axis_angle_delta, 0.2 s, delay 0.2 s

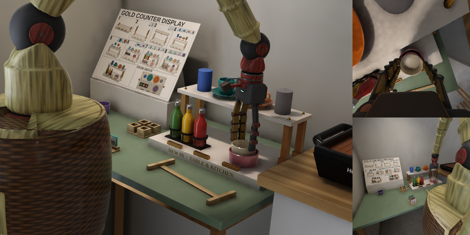R 474 -390 73, 0 1 -100, -66 -75 0, 72. Base. Camera -961 -854 635, 85 41 -32, 45 -89 5

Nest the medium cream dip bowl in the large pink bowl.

position: 0.0 -0.1 -1.5; rotation: -0.56 -0.83 -0.01 0.2; gripper: 6.9
base: 0.0 0.0 0.0
